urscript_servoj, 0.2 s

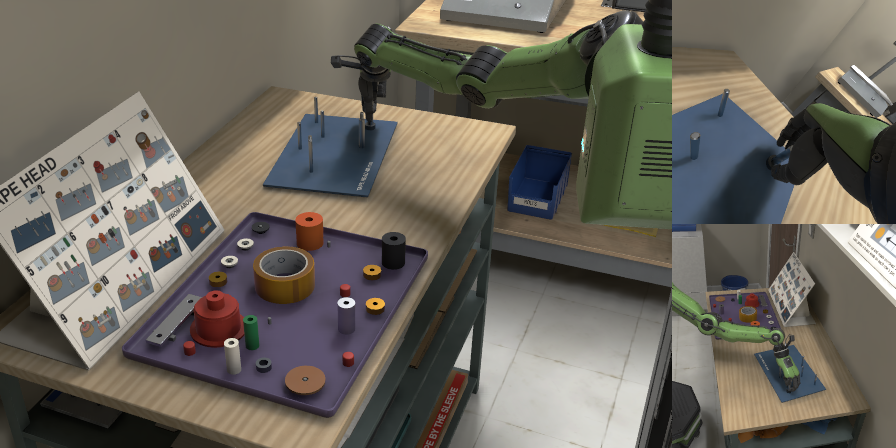R joints 46 45 37 -69 55, 514 -684 53, 0 0 -100, 10 -100 0, 29, tips 15 24 124, 24 68 125, 6 69 125, -10 42 58. Torso joints 687. Base. Camera 292 1132 918, 14 -83 -54, -99 -15 -2
servoj([0.8010, 0.7842, 0.6417, -1.2071, 0.9567])
rq_move(177)
set_thumb([0.015, 0.024, 0.124])
set_index([0.024, 0.068, 0.125])
set_middle([0.006, 0.069, 0.125])
set_ring([-0.010, 0.042, 0.058])
set_torso([0.687])
set_base([0.000, 0.000, 0.0000])

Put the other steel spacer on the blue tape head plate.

servoj([0.8223, 0.8104, 0.7501, -1.3475, 0.9568])
rq_move(167)
set_thumb([0.015, 0.023, 0.124])
set_index([0.024, 0.070, 0.126])
set_middle([0.006, 0.071, 0.125])
set_ring([-0.010, 0.041, 0.063])
set_base([0.000, 0.000, -0.0005])
